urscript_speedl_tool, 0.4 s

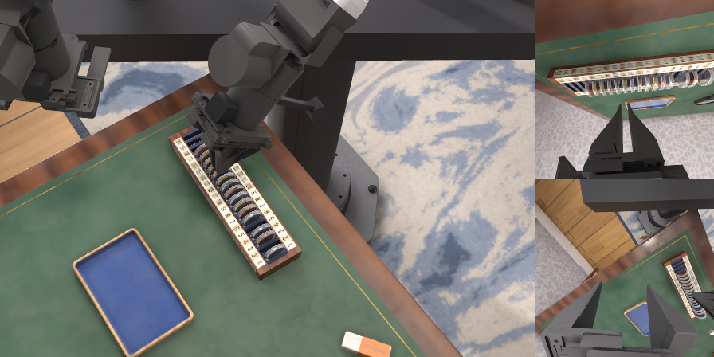R -239 704 548, -1 100 2, 100 1 -9, 75. L -41 789 472, -57 74 -36, 53 -1 -85, 10. Camera 858, 3 87 50, 100 -3 0

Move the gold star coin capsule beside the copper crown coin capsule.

speedl(in_tool([0.000, 0.000, 0.000, 0.00, 0.00, 0.00]), a=5) # right
rq_move(0) # right
speedl(in_tool([0.000, 0.122, -0.001, -0.04, -0.01, -0.03]), a=5) # left
rq_move(222) # left
